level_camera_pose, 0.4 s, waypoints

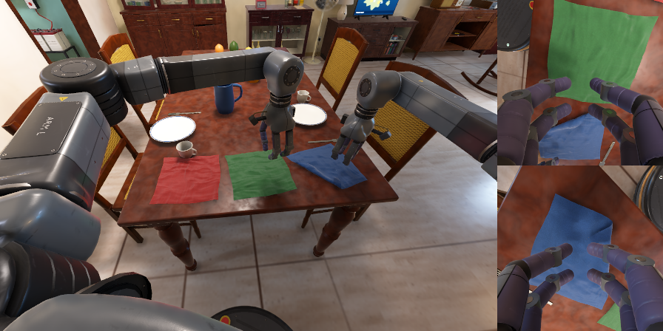R 356 510 539, 0 100 0, -68 1 -73, 20, tips 22 -20 176, 22 20 176, -22 20 176, -22 -20 176. L 89 461 518, 0 100 0, -35 0 94, 26, tips 22 23 176, 22 -22 176, -22 -22 176, -22 22 176. Camera 1374, 0 72 69, 100 0 0
R589627385500600500432501427020t500500500i500500500m500500500r500500500 L522615380500600500465500594026t500500500i500500500m500500500r500500500

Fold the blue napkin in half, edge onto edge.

R588637388499600498432498426026t500497500i500503500m500503500r500497500 L522615380500600500466500594026
